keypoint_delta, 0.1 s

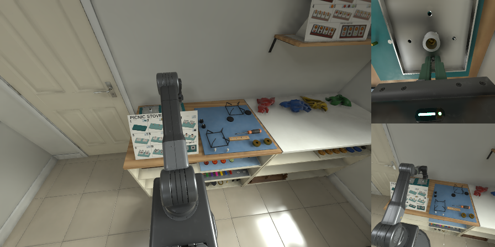R -65 689 865, 0 100 0, -22 0 98, 7. Base. Head -6 46. Camera 759, 0 72 69, 100 0 0

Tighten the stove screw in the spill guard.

R500501499486500507510500493 B500500500
